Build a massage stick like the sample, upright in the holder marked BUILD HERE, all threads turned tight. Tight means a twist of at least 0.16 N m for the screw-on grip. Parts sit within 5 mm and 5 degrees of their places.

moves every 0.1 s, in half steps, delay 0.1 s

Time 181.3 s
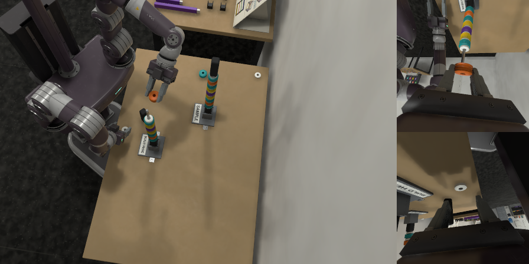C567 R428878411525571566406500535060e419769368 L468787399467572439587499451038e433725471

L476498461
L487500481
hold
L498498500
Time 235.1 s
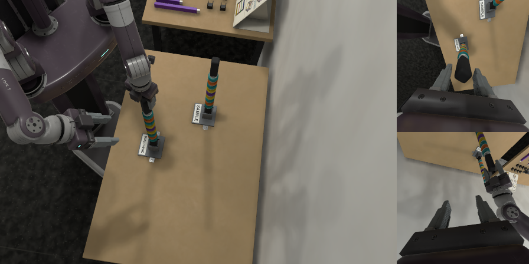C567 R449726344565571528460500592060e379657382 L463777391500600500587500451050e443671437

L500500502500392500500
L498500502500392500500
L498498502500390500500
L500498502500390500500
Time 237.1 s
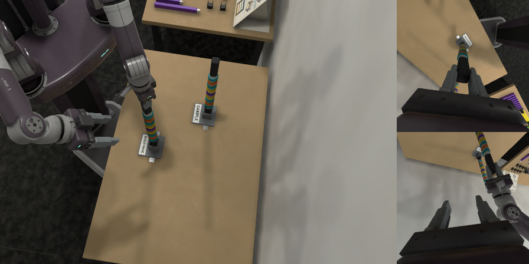C567 R449726344565571528460500592060e379657382 L463777391500600500444500583029e443671437

L500500502500564500500
L500500502500594500500
L500500502500606502500
L500500502500608502500
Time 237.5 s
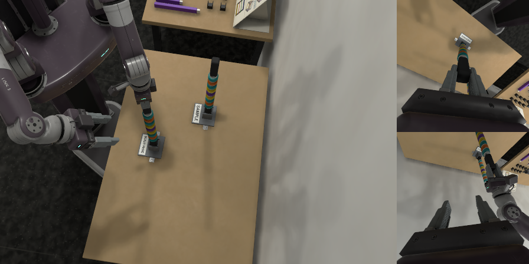C567 R449726344565571528460500592060e379657382 L463777391501600500477500597029e443671437

L498502504500610502500
L498502504500610502500
L498502504500610502500
L498502502500610502500
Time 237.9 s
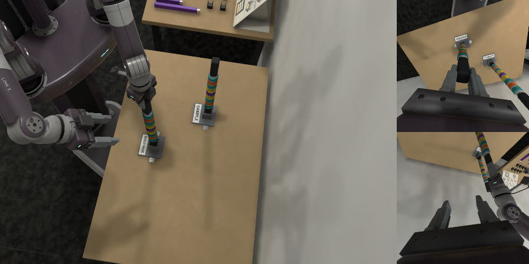C567 R449726344565571528460500592060e379657382 L463777391500600500565500576029e443671437

L498502502500610502500
L498502504500610502500
L498502504500610502500
L498502504500608502500
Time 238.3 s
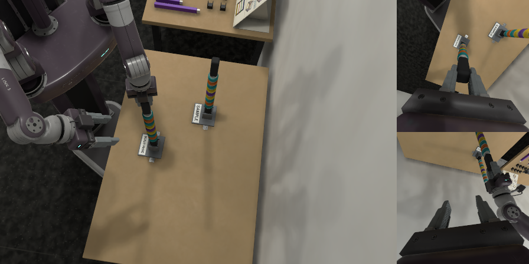C567 R449726344565571528460500592060e379657382 L463777391500600500600500503029e443671437

L498502504500610502500
L498502504500610502500
L498502504502610502500
L498502502502610502500
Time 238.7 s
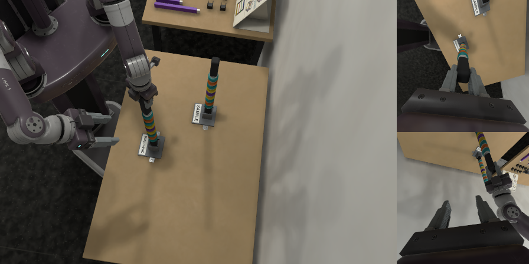C567 R449726344565571528460500592060e379657382 L463777391500600499570500428029e443671437

L498502504502610502500
L498502504500608500500
L498502506500610500500
L498502504502610500500
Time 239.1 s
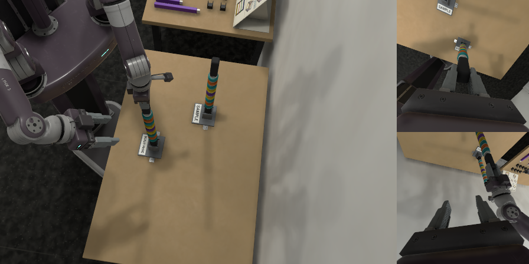C567 R449726344565571528460500592060e379657382 L463777391500600500494500400029e443671437

L498502504502610500500
L500502504500602500500
L500500504500562500500
L500500504502522500500
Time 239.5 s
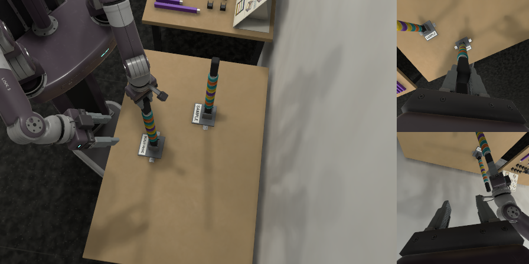C567 R449726344565571528460500592060e379657382 L463777391500600500423500436029e443671437

hold
hold
L498500504500500500521
hold
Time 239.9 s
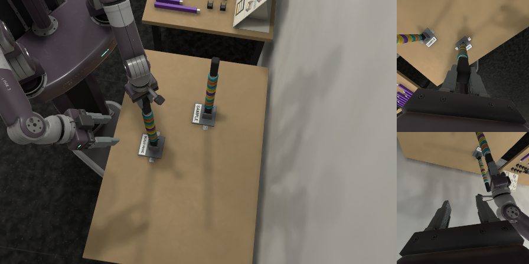C567 R449726344565571528460500592060e379657382 L463777391500600500417500444029e443671437

hold
hold
L500498502500496500500
L500498502500486500500
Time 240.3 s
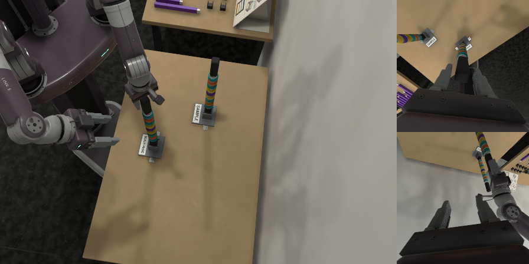C567 R449726344565571528460500592060e379657382 L463777391500600500417500444050e443671436

L500500504500468500500
L498500504500436500500
L498498502500406500500
L500498502500392500500
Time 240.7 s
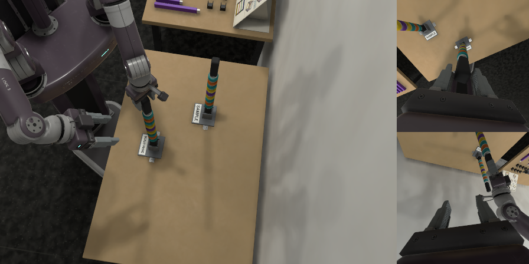C567 R449726344565571528460500592060e379657382 L463777392500600500435500424050e444671436

L500498502500390498500
L500498502500390498500
L498498502500390500500
L498498504500390500500
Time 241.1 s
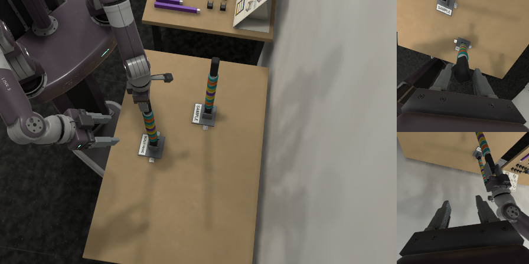C567 R449726344565571528460500592060e379657382 L463777391500600500512500401050e443671436

L500498504500390500500
L500498502500390500500
L500498502500390500500
L498498502500392500500
